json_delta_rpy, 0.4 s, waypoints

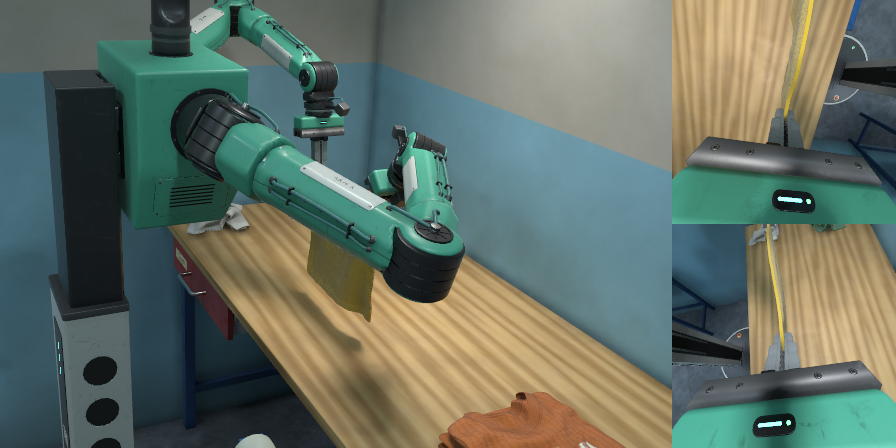R 442 -144 1146, 0 70 -72, 100 0 0, 3. L 443 125 1145, 0 -14 -99, -100 0 0, 3. Base. Camera -349 -1418 1696, 45 81 -37, 89 -46 6

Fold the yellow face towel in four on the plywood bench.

{"right": {"position": {"x": -51.0, "y": -1.7, "z": -40.6}, "rotation": {"roll": 0.0, "pitch": 0.1, "yaw": 0.0}, "grip": 0.04}, "left": {"position": {"x": -49.6, "y": 1.0, "z": -37.8}, "rotation": {"roll": 0.0, "pitch": 0.1, "yaw": -0.2}}}
